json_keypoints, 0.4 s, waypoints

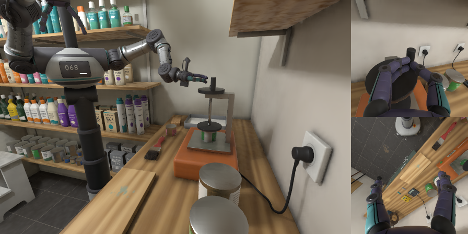R 358 1 1395, 0 0 -100, 0 100 0, 83, tips 0 -50 96, 8 49 97, -8 49 97. L 480 405 1239, 89 43 -12, 44 -90 0, 0, tips 0 7 94, 8 -5 96, -8 -5 96. Camera 950 28 1300, -83 45 -32, 48 88 -2
{"right": {"points": [357.8, 0.7, 1515.2, 357.9, -51.0, 1395.2, 357.7, 52.2, 1395.2], "thumb": [0.0, -49.8, 96.1], "index": [7.6, 49.0, 96.9], "middle": [-7.6, 49.0, 96.9]}, "left": {"points": [373.1, 353.5, 1253.7, 484.7, 396.4, 1239.3, 475.9, 414.5, 1239.4], "thumb": [0.0, 6.8, 94.4], "index": [7.6, -4.7, 95.5], "middle": [-7.6, -4.7, 95.5]}}

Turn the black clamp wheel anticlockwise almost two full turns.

{"right": {"points": [358.2, 0.2, 1515.1, 358.2, -51.4, 1395.1, 358.1, 51.8, 1395.1]}, "left": {"points": [400.1, 380.4, 1253.7, 514.0, 419.4, 1238.9, 498.1, 450.4, 1239.1], "thumb": [0.0, 14.1, 96.5], "index": [7.6, -12.6, 96.8], "middle": [-7.6, -12.6, 96.8]}}
